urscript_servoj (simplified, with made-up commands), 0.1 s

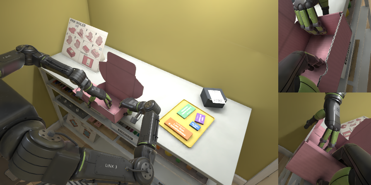R joints 40 37 -41 82 104 -69 -68, 485 -117 850, 2 36 -93, 6 93 36, 6, tips 15 36 123, 20 56 124, 4 58 124, -13 60 121, -28 62 109. L joints 76 34 -96 109 55 -53 38, 437 26 842, -7 5 -100, -68 73 8, 96, tips 16 8 123, 21 -104 125, 3 -107 125, -13 -107 122, -28 -103 103. Torso joints 409. Base. Camera 6 -512 1565, 63 40 -67, 58 -81 7
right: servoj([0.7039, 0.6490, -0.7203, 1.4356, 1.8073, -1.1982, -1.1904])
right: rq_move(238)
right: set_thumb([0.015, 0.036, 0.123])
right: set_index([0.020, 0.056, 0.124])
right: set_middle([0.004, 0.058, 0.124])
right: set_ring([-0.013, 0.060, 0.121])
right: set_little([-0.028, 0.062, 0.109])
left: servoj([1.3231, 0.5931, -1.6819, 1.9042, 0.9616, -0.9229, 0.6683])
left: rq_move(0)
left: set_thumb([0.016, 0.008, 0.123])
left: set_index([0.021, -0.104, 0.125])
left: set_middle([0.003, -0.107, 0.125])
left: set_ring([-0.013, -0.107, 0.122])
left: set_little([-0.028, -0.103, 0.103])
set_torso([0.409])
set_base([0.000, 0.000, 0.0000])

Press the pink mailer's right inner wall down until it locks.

right: servoj([0.6910, 0.6472, -0.6977, 1.4264, 1.8393, -1.1930, -1.2143])
right: rq_move(255)
right: set_thumb([0.018, 0.060, 0.113])
right: set_index([0.020, 0.047, 0.119])
right: set_middle([0.004, 0.055, 0.123])
right: set_ring([-0.012, 0.058, 0.121])
right: set_little([-0.027, 0.060, 0.109])
left: servoj([1.3228, 0.5711, -1.7002, 1.8691, 1.0197, -0.9352, 0.6307])
left: rq_move(1)
left: set_thumb([0.016, 0.007, 0.124])
left: set_index([0.021, -0.106, 0.124])
left: set_middle([0.008, -0.104, 0.128])
left: set_little([-0.028, -0.104, 0.102])
set_base([0.000, 0.000, -0.0001])
